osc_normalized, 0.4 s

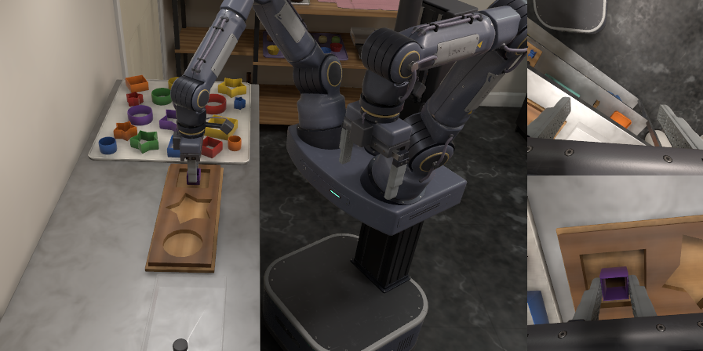R 492 -133 41, 0 0 -100, 54 84 0, 32. L 372 327 291, 0 0 -100, 0 100 0, 110. Base. Camera 953 841 833, -46 -66 -60, -84 54 4

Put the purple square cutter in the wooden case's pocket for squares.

[0.001, 0.003, -0.011, 0.000, 0.000, 0.000, 0.14, 0.000, 0.000, 0.000, 0.000, 0.000, 0.000, -1.00, 0.000, 0.000, 0.000]
